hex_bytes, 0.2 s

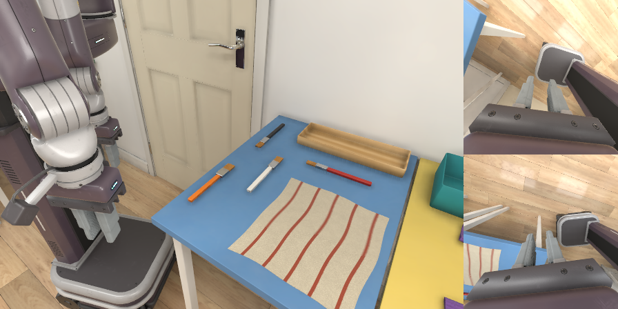R -215 369 304, -1 100 1, -99 -1 16, 24. L -327 439 588, 0 100 1, -99 0 14, 30. Base. Camera 518, 0 58 82, 100 0 0

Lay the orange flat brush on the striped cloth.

80680E7F7800800800BE280880D7FE800800800AF584183B7E3
